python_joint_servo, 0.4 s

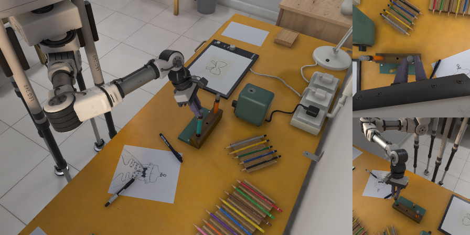R joints 29 101 -81 117 80 -79 -119, 691 274 1033, 41 24 -88, 51 -86 0, 16. Torso joints 648. Base. Camera 1197 -262 1825, -50 43 -75, 64 77 1
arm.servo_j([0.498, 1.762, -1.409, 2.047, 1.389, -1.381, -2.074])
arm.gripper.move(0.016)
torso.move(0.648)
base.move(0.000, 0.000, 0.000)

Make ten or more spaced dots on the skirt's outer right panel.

arm.servo_j([0.503, 1.752, -1.428, 2.059, 1.368, -1.367, -2.066])
arm.gripper.move(0.006)
